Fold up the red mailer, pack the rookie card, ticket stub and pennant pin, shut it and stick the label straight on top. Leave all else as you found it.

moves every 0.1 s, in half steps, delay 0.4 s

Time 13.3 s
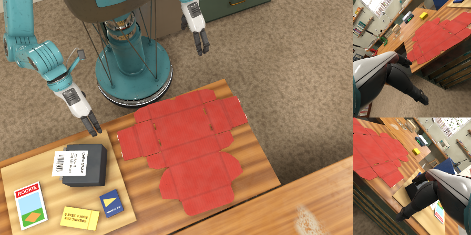C569 R434703329500600500551500414096t515488623i521606624m504606625e374695386 L514699397500600500449500586096t515512623i521394624m504394625e512705465

hold
R498498499498490499500 L504500493498510499500e516498504
R498498499497478496500 L510500485496524500500e540494510
R496496498498468495500 L518500480493532501500e558488515
R496496495497464494500 L519500478493534501500e561484517
R496496495497464494500 L517500477495536502500e552484517
R496496495497464494500 L518500475495536502500e539486512
R496496495496464495500 L518502475493536501500
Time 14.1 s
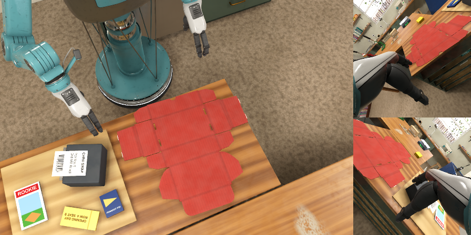C569 R434703329502600499562498422096t515488623i521606624m504606625e371695386 L516699394500600497462503592096t515512623i521394624m504394625e519704466

R496496495496464495500 L520502476493536501500
R495494497497464494500 L520502475493538501500
R497494496497464494500 L520502475493538501500
R496496495498464495500 L520500476493536501500
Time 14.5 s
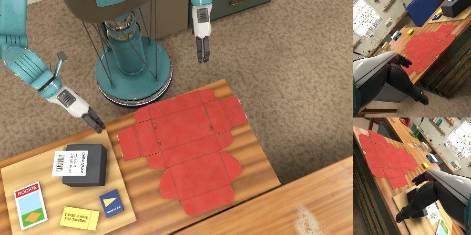C569 R433702328507600497582493444096t515488623i521606624m504606625e367692386 L520700388499600493491507599096t515512623i521394624m504394625e528701469

R496496495498462495500 L518500475493536501500
R496496495497464494500 L517502477493538501500
R496498498496464495500 L517502477493538501500
R496498498497466496500 L515500481493534501500
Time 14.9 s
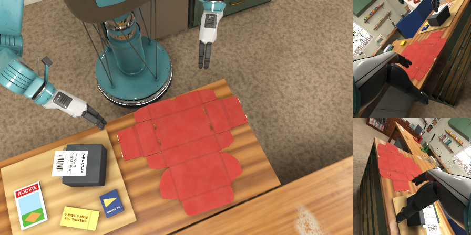C569 R432701327511599498593489464096t515488623i521606624m504606625e365689383 L524700384496599489514511598096t515512623i521394624m504394625e533697469

R497498496497468496500 L514500483493530501500
R499498497497478496500 L508500489496522500500
R500498500499490497500 L505500496
hold
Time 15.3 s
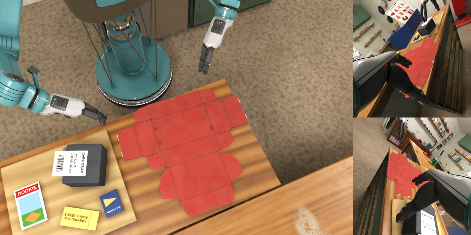C569 R432700326516599499598484490096t515488623i521606624m504606625e365686380 L527700379493599486540516590096t515512623i521394624m504394625e538693467

L500500500500500500500
hold
B501501500
B507505497
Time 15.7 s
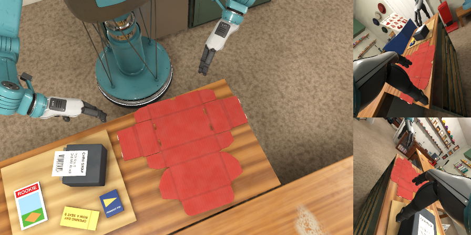C569 R431700326518598500598482500096t515488623i521606624m504606625e366685378 L529700377491598485549517586096t515512623i521394624m504394625e539692465

B516513492
B527521486
B537528482
B544533479
R501502498 B548536477
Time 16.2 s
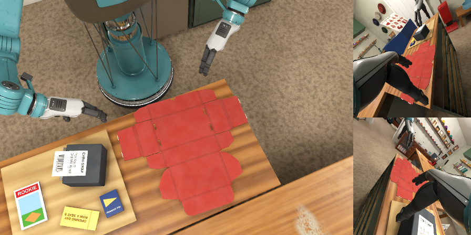C569 R433700325518598500598482499096t515488623i521606624m504606625e369685378 L531700375491598485550517585096t515512623i521394624m504394625e543692462

B549536477
B547535478
B542532480
B535527483
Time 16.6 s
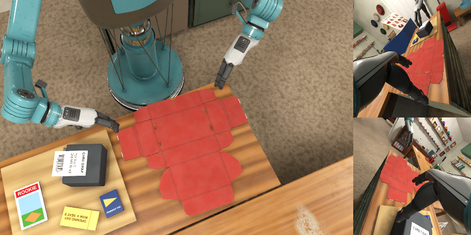C569 R445700316518598499598482493096t515488623i521606624m504606625e384685373 L546700360490598486555517582096t515512623i521394624m504394625e563692447

B526520487
B516512492
hold
hold
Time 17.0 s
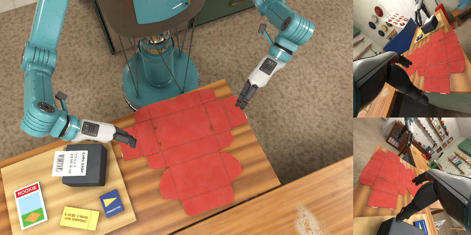C569 R457700306518598498598482487096t515488623i521606624m504606625e399685367 L560700344489598486560517578096t515512623i521394624m504394625e582692430

hold
hold
hold
hold
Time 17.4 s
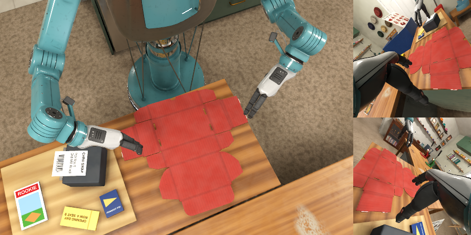C569 R459700304518598497597482486096t515488623i521606624m504606625e402685365 L563700340489598486561517577096t515512623i521394624m504394625e586692425

hold
R500502500 L500502500
R501514498e485502499 L501514498e524502504
R500528500e474510497 L500528500e542506509
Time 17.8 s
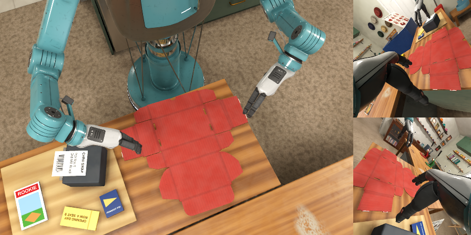C569 R459700304518598497597482486096t515488623i521606624m504606625e402685365 L563700341489598486561517577096t515512623i521394624m504394625e586692426

R500532500e472514496 L500534500e544512507
R500522500e476508496 L500520500e537504505
Re484498498 Le526492503
R499498502
hold
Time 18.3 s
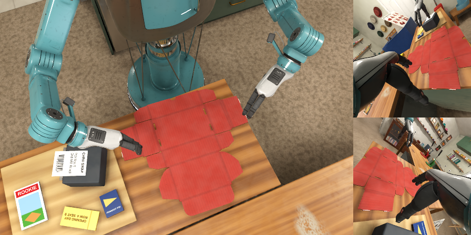C569 R459704304517598498597482485096t515488623i521606624m504606625e398687365 L563704341489599487561517578096t515512623i521394624m504394625e592693427

hold
hold
hold
Lt511493502i500495498m500498500
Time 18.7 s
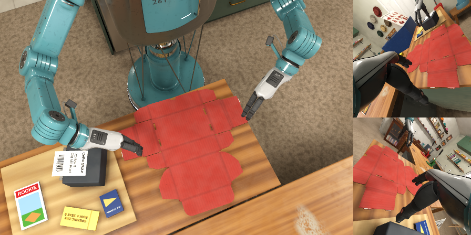C569 R459706304517598497597482486096t515488623i521606624m504606625e396687365 L563705341489598486561517577096t515512623i521394624m504394625e596692428

Lt543468499i502485493m500490498
Lt559437483i504470481m500476494
Lt545414463i505471479m500462483
Lt502413452i504476478m500465480
Lt483443466i502489488m500483488
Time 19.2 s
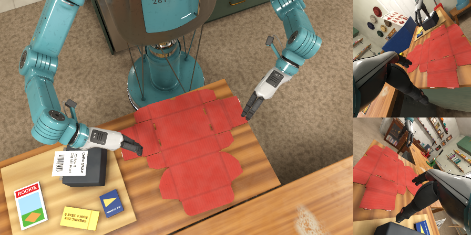C569 R459706304518598497597482486096t515488623i521606624m504606625e396687365 L563706341489598486561517577096t521509624i521392623m504393625e596692428

Lt483474484i501496496m500492492
Lt490493497m500502501
Lt494503507i502508508m500539520
Lt489511514i502520516m501592509
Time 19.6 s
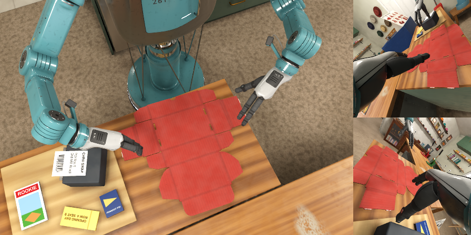C569 R459706304518598497597482486096t515488623i521606624m504606625e396687365 L563706341489598486561517577036t567406581i526360601m504351606e596692428

Lt482518515i502526518m501603464
Lt478517510i502517510m501568443
Lt484511504i501511505
Li500507503
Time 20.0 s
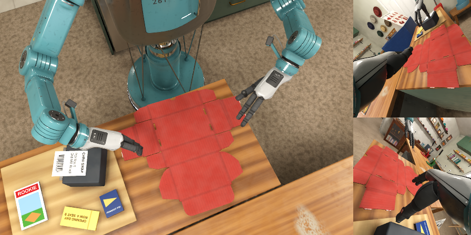C569 R459706304518598497597482486096t515488623i521606624m504606625e396687365 L563706341489598486561517577019t557401581i528363605m504372620e596692428

Lt498503501i499505502m500500493
Lt500502501m500499494
Rt511507502i500505498m500502500
Rt543533499i502515493m500510498
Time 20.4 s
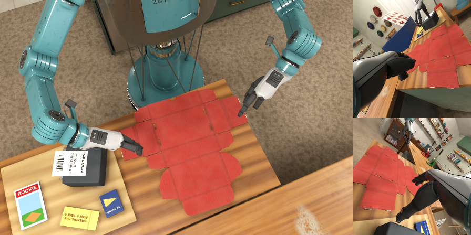C569 R459706304518598497597482486096t515488623i521606624m504606625e396687365 L563706341489598486561517577000t534419594i530386620m505460570e596692428

Rt559563483i504530481m500524494 Lt499501500
Rt545585463i505529479m500538483
Rt502587452i504524478m500535480
Rt484557466m500517488
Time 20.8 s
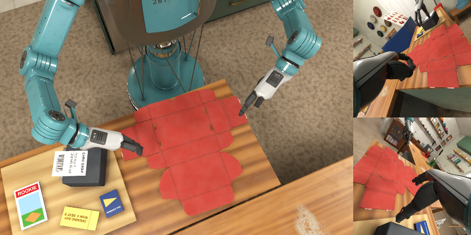C569 R459706304518598497597482486096t521491624i521608623m504607625e396687365 L563706341489598486561517577000t533421595i529390621m505459564e596692428

Rt483527483i501504496m500508492
Rt489507498i501501499m500498501
Rt493497507i501491509m500461520
Rt489488514i502480516m501408509
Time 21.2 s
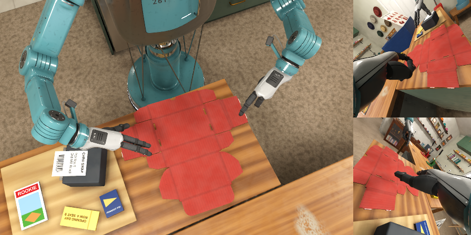C569 R459706304518598497597482486042t574586584i526639602m504648608e396687365 L563706341489598486561517577000t533422594i529390621m505459564e596692428

Rt482482516i502474518m501397464
Rt479484510i502484510m501431443
Rt485490505i500489506
Rt492495501i500493503
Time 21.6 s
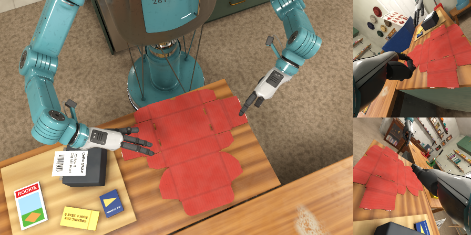C569 R459706304518598497597482486018t556599581i527637605m504628620e396687365 L563706341489598486561517577000t533422594i529390621m505459564e596692428

Rt498497500m500500493
Rt499497501m500501495 L500502500
R497510501500512500500t499497501m500502495 L506526494
R496522505500526500500 L516558486
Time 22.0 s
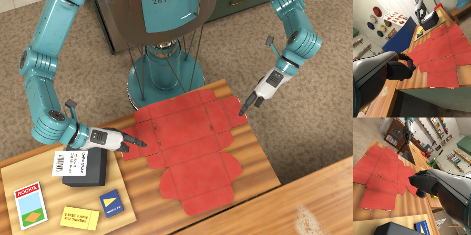C569 R459706304518598497597482486000t535581594i529615620m505539571e396687365 L563706341489598486561517577000t533422594i529390621m505459564e596692428

R495528509500534500500 L519580483
R495528509500536500500 L516586485
R497530509500536500500 L510582491
R499530508500536500500 L503572497
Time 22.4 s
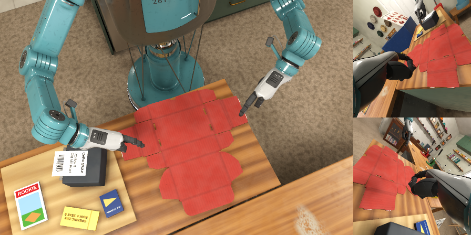C569 R459707304517598496596482480000t533578595i529610621m505540564e394688368 L564709340489598486561517577000t533422594i529390621m505459564e595693429

R501532509500536500500 L499548502
R503532510500536500500 L499520502
R505534510500536500500
R507534511500536500500
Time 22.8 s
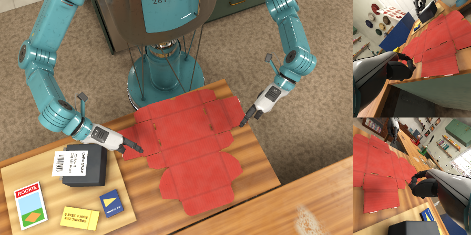C569 R458713306516598492588483456000t533578595i529610621m505541564e391692376 L567727337489598487561517577000t533422594i529390621m505459564e591697430

R509534512500536500500
R509534512499532502500
R507532509499522502500
R502528505
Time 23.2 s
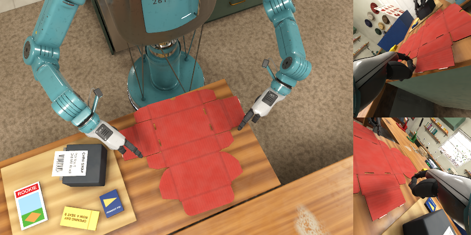C569 R459721308513598488571483432000t533578595i529610621m505541564e393698384 L567731337489598486561517577000t533422594i529390621m505459564e591698431

R499526502
R501522503
R502514501
hold
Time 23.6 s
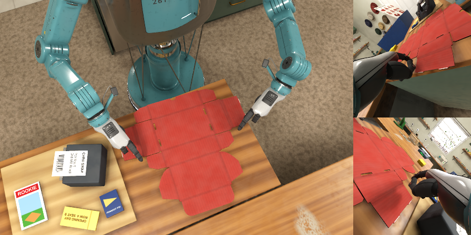C569 R460727310510599486559483421000t533578595i529610621m505541564e397703389 L567731337489598486561517577000t533422594i529390621m505459564e591698431

R500502500
hold
hold
R500508500 L500508500
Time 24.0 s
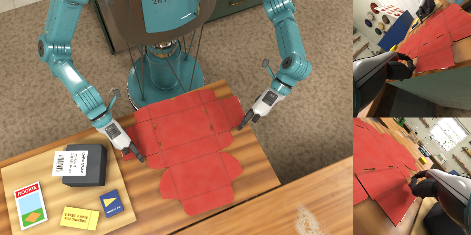C569 R460731310510599486559483421000t533578595i529610621m505541564e397704390 L567731337489598486561517577000t533422594i529390621m505459564e591698431

R500514500 L500516500
R500518500 L500520500
R500518500 L500518500
R500512500
hold
